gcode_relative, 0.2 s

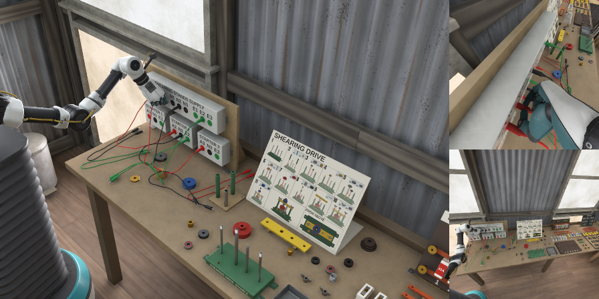R 640 -386 224, 46 21 -86, -14 -94 -30, 0, tips 17 37 105, 18 57 108, 7 45 63, -10 43 56, -22 42 51. Base. Camera -723 -1573 1271, 68 43 -59, 53 -85 0

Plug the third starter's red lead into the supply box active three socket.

G4 P0
